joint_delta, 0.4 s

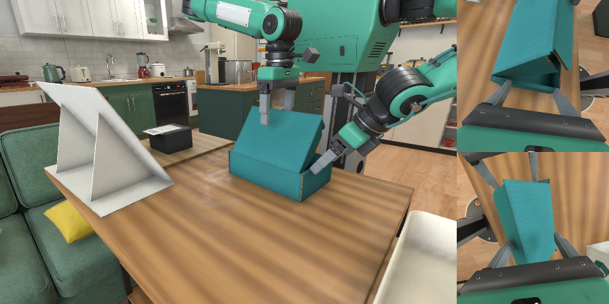R joints 94 3 -107 96 -88 73 -3, 481 103 172, 0 0 -100, 100 8 0, 88. L joints 72 68 -105 117 96 -37 134, 447 232 78, 6 -58 -81, -99 -12 1, 90. Torso joints 706. Base. Camera 957 504 303, -58 -74 -35, -78 62 -2

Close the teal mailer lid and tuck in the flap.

R461491466496455469517499 L496492492497469510521499 T499 B500500500
